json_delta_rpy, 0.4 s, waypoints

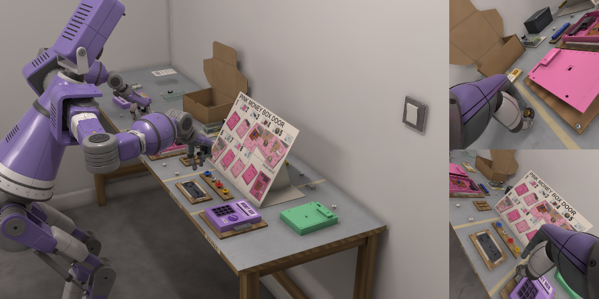R 403 -343 172, 0 0 -100, 91 42 0, 6, tips 15 31 124, 15 62 125, 7 43 74, -10 40 66. L 472 433 19, 0 0 -100, -97 26 0, 13, tips 15 -27 124, 15 -66 126, 7 -44 74, -10 -40 66. Base. Camera -335 -2033 1122, 40 81 -44, 90 -44 0

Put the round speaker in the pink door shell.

{"right": {"rotation": {"roll": -0.1, "pitch": 0.0, "yaw": -0.3}, "grip": 0.06, "thumb": {"thumb_x": 0.4, "thumb_y": 0.1, "thumb_z": 0.0}, "index": {"index_x": 0.6, "index_y": -0.6, "index_z": -0.1}, "middle": {"middle_x": -0.5, "middle_y": 0.1, "middle_z": -0.4}, "ring": {"ring_x": 0.0, "ring_y": -0.4, "ring_z": -1.2}}, "left": {"position": {"x": 0.2, "y": 0.0, "z": 0.2}, "rotation": {"roll": 0.3, "pitch": -0.2, "yaw": -0.4}, "grip": 0.04, "thumb": {"thumb_x": 0.0, "thumb_y": -6.0, "thumb_z": 0.0}, "index": {"index_x": 0.0, "index_y": 6.0, "index_z": 0.0}, "middle": {"middle_x": -0.3, "middle_y": 0.0, "middle_z": -0.2}, "ring": {"ring_x": 0.0, "ring_y": 0.0, "ring_z": -0.6}}, "base": {"forward": 0.2, "left": -0.4, "turn_left": 0.0}}
